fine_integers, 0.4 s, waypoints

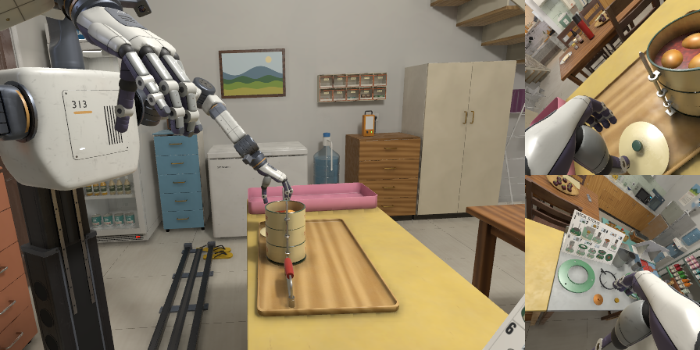R 536 -233 476, 0 0 -100, 100 0 0, 96, tips 15 -12 123, 21 106 124, 4 106 125, -13 107 122, -28 104 102. L 365 506 137, 0 0 -100, -94 -33 0, 54, tips 15 -9 125, 21 -77 126, 4 -78 125, -12 -78 122, -28 -81 109. Base. Camera 844 -547 503, -44 87 -23, 90 44 -4
53612,-23254,47644,-22214,-22211,4,9600,1496,-1202,12307,2111,10564,12424,396,10632,12533,-1254,10667,12163,-2813,10436,10223,36472,50627,13709,25614,-18124,9,5386,1486,-876,12462,2091,-7726,12553,387,-7798,12525,-1217,-7818,12158,-2751,-8097,10937,0,0,0

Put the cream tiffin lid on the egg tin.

53599,-23266,47641,-22218,-22210,9,9600,1492,-1200,12307,2112,10562,12425,393,10631,12533,-1256,10666,12164,-2814,10435,10224,36439,50676,7368,25648,-18134,-5,3777,1544,-2582,12256,2091,-7024,12454,386,-7355,12471,-1219,-7676,12155,-2748,-7921,10936,-1,5,0
